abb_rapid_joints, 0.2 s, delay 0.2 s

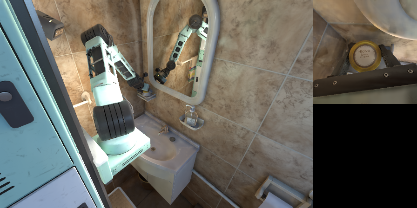R joints -69 54 -32 109 3 -17 -145, 707 268 1079, 67 24 -70, 34 -94 0, 71. Torso joints 893. Camera 46 -500 1651, 58 58 -57, 71 -71 0
MoveAbsJ [-68.9,54.3,-31.7,109.0,2.9,-17.2,-144.7], vmax, fine, tool0;
g_MoveTo 70.7;
Set_torso [893.4];

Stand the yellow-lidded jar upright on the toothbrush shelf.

MoveAbsJ [-68.8,54.5,-31.6,109.0,2.9,-17.3,-144.7], vmax, fine, tool0;
g_MoveTo 85.7;
